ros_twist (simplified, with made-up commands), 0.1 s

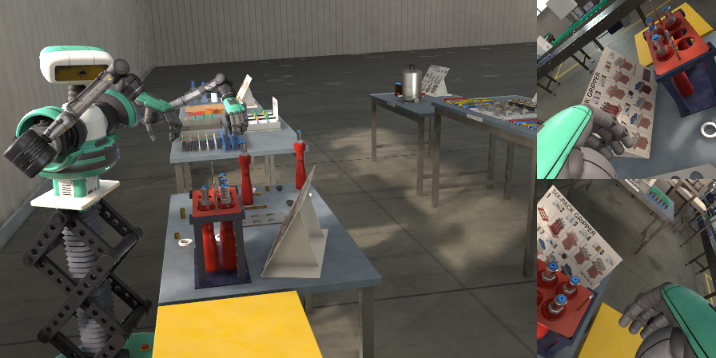R 396 -205 491, 1 -1 -100, 97 24 1, 38, tips 15 20 125, 21 73 126, 4 73 126, -12 74 122, -28 76 109. L 451 396 379, 1 -3 -100, -55 83 -4, 38, tips 15 -21 124, 21 -73 125, 4 -73 125, -13 -74 122, -27 -76 110. Base. Camera 977 -1678 799, -18 94 -28, 98 17 -5

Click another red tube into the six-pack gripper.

right_twist: {linear: {x: 0.000, y: 0.000, z: 0.000}, angular: {x: 0.00, y: 0.00, z: 0.00}}
right_gripper: {position: 0.038}
right_thumb: {thumb_x: 0.000, thumb_y: 0.000, thumb_z: 0.000}
right_index: {index_x: 0.000, index_y: 0.000, index_z: 0.000}
right_middle: {middle_x: 0.000, middle_y: 0.000, middle_z: 0.000}
right_ring: {ring_x: 0.000, ring_y: 0.000, ring_z: 0.000}
right_little: {little_x: 0.000, little_y: 0.000, little_z: 0.000}
left_twist: {linear: {x: -0.002, y: 0.244, z: -0.003}, angular: {x: 0.04, y: 0.03, z: 0.20}}
left_gripper: {position: 0.038}
left_thumb: {thumb_x: 0.000, thumb_y: 0.000, thumb_z: 0.000}
left_index: {index_x: 0.000, index_y: 0.000, index_z: 0.000}
left_middle: {middle_x: 0.000, middle_y: 0.000, middle_z: 0.000}
left_ring: {ring_x: 0.000, ring_y: 0.000, ring_z: 0.000}
left_little: {little_x: 0.000, little_y: 0.000, little_z: 0.000}
cmd_vel: {linear: {x: 0.000, y: 0.000}, angular: {z: 0.00}}
